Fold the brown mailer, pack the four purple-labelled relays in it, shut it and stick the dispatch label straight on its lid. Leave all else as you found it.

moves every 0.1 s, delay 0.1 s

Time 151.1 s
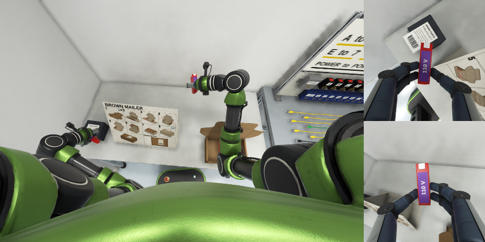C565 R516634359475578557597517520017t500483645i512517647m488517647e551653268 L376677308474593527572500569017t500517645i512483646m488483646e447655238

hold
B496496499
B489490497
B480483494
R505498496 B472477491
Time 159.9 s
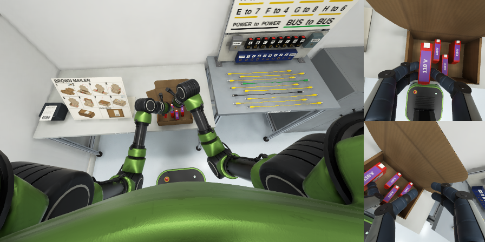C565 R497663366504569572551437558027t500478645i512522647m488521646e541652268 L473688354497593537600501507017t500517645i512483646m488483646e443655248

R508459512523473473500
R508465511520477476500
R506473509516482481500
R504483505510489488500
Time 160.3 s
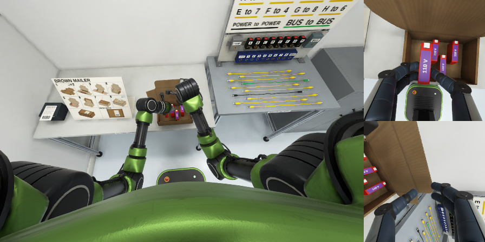C565 R500648371497548588510413548027t500478645i512522647m488521646e541653267 L474688354497593538600500507017t500517645i512483646m488483646e443655249

L500499499500499500500
hold
L500499499
hold
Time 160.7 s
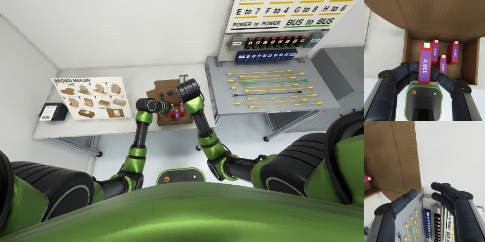C565 R501644372493541591496409540027t500478645i512522647m488521646e541653267 L474688354497593537600500508017t500517645i512483646m488483646e443655249

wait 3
L499500499
hold
hold
L500499499
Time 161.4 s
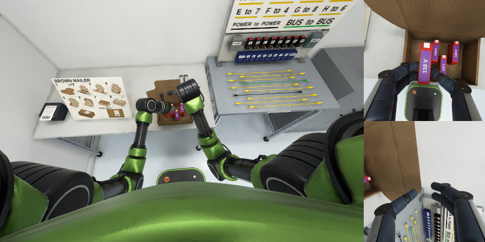C565 R501644372493540591496409540027t500478645i512522647m488521646e541653267 L473688354497593538600500508017t500517645i512483646m488483646e443655249

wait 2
L500507500
L500517500
L500532500
L500542500
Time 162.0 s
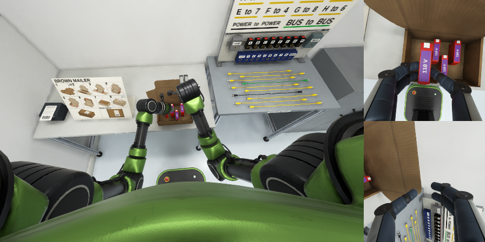C565 R501644372493540591496409540027t500478645i512522647m488521646e541653267 L473692355497593537600500508017t500517645i512483646m488483646e443655248

L500548499
L500548499
L500537499
L500525499
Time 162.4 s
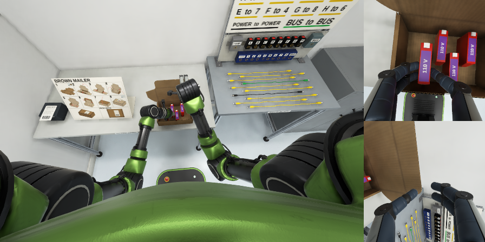C565 R501644372493540591496409540027t500478645i512522647m488521646e541653267 L473708355497593537600500508017t500517645i512483646m488483646e443655247

L501513499
L501507499
L501503499
L500501499
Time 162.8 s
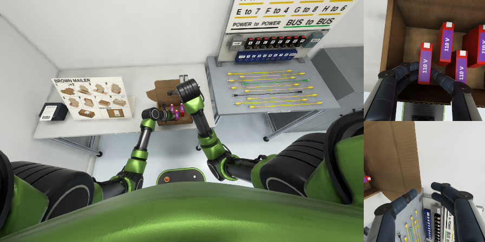C565 R501644372493540591496409540027t500478645i512522647m488521646e541653267 L473713355497593537600500508017t500517645i512483646m488483646e443655247

hold
hold
R488499499t500491500i500508500m500509500 Lt500493498i500506498m500506499
R476499500t500488500i500511500m500512500 L500497499t500501500i500501500m500501500
R466499500 L500487499t500501500i500498500m500499500
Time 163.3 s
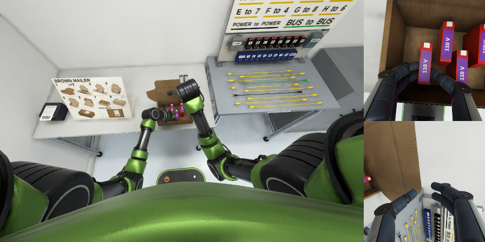C565 R500644373493540591496409540030t500476645i512523647m488523646e541653267 L473713355497593538600500508017t500517645i512483646m488483646e443655248

R465500500 L499473500501501500500t500503500i500497500m500497500
R475499500 L493455501505503499500t500503500i500496500m500496500
R487499499 L484443502512507497500t500506500i500494500m500494500
L470446505522512495500
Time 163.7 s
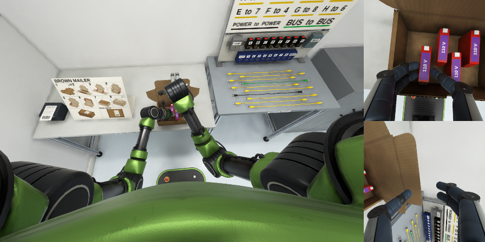C565 R489644373493540591496409540050t500466645i512532647m488533646e536651270 L473706355497592539600500507023t500520645i512480646m488480646e443655247

L457456508532518494500
L448469510538521493500t500502500m500498500
L444475512541522492500
L443479514542522492500
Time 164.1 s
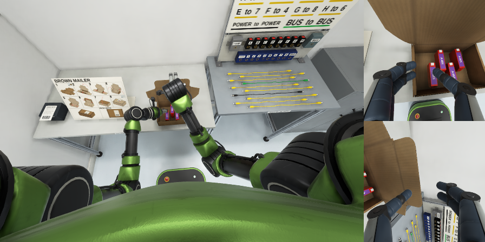C565 R488644373493540591497409540050t500466645i512532647m488533646e535651271 L461690358513576564599494488033t500525645i512476646m488476647e442655239

L445480514542521492500
L452482512537518493500
L463485509529514494500
L478490505518508497500
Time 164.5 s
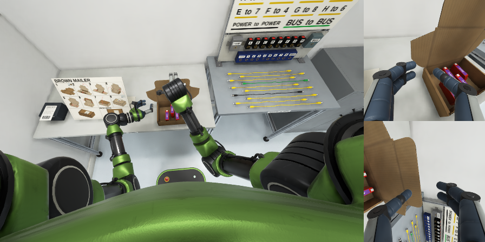C565 R488644373493541591496409540050t500466645i512532647m488533646e536651271 L443682364538537585592496460034t500526645i512475646m488475647e440655244

L490494502
hold
hold
hold
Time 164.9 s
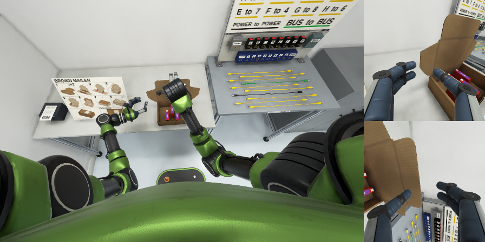C565 R488644373493540591496409540050t500466645i512532647m488533646e536651270 L437679365545522586589500454034t500526645i512475646m488475647e437654250

hold
L501500499
hold
L502500499
L502500499
L502500499
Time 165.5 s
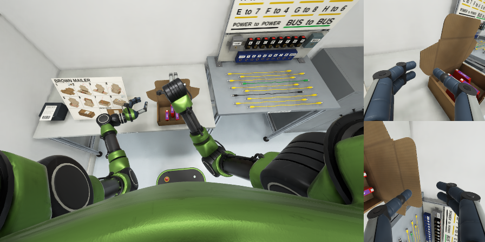C565 R488644373493540591496409540050t500466645i512532647m488533646e536651271 L437680365545522587589500454034t500526645i512475646m488475647e437654250

hold
hold
R500503506498500500500
R500506515496500500500
R499512526494500500500
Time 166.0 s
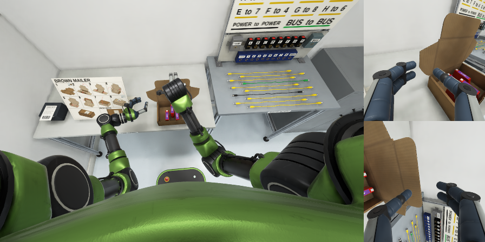C565 R488644373493541591496409541050t500466645i512532647m488533646e536651271 L438680365545522586589500454034t500526645i512475646m488475647e437654250

R499517533492500500500
R499527530491500499500
R500533523492500499500
R500533512493500499500
